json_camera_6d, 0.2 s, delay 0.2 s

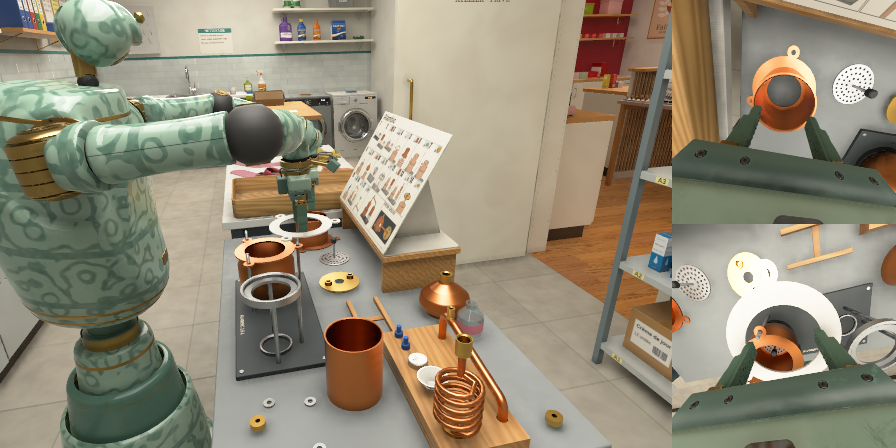R -83 -3 1010, 4 93 37, 21 36 -91, 81. L -84 -69 1405, 3 93 36, 18 35 -92, 62. Base. Camera 582, -3 -93 -36
{"right": {"position": [-0.083, -0.003, 1.010], "rotation": [0.976, -0.120, 0.182, 0.213, 0.355, -0.910], "gripper": 0.081}, "left": {"position": [-0.084, -0.069, 1.405], "rotation": [0.984, -0.087, 0.155, 0.176, 0.351, -0.920], "gripper": 0.062}, "base": [0.000, 0.000, 0.000]}

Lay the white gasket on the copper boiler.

{"right": {"position": [-0.151, 0.010, 1.052], "rotation": [0.976, -0.111, 0.185, 0.213, 0.357, -0.909], "gripper": 0.085}, "left": {"position": [-0.084, -0.070, 1.405], "rotation": [0.984, -0.087, 0.155, 0.176, 0.351, -0.920], "gripper": 0.062}, "base": [0.000, 0.000, 0.000]}
